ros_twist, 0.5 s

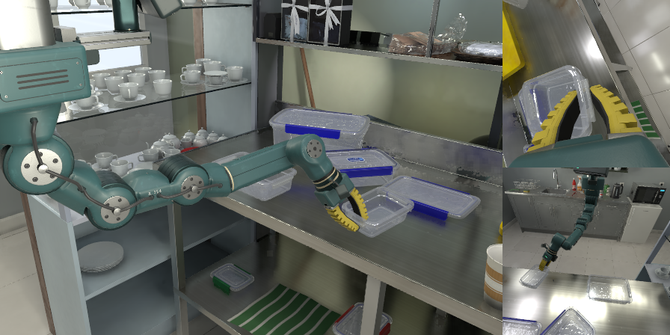R 620 -279 66, 37 -46 -81, -85 17 -49, 12. Base. Camera -261 -746 612, 67 63 -38, 69 -73 0

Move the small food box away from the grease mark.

twist: {linear: {x: 0.026, y: 0.138, z: -0.023}, angular: {x: -0.10, y: 0.21, z: 0.40}}
gripper: {position: 0.003}
cmd_vel: {linear: {x: 0.000, y: 0.000}, angular: {z: 0.000}}
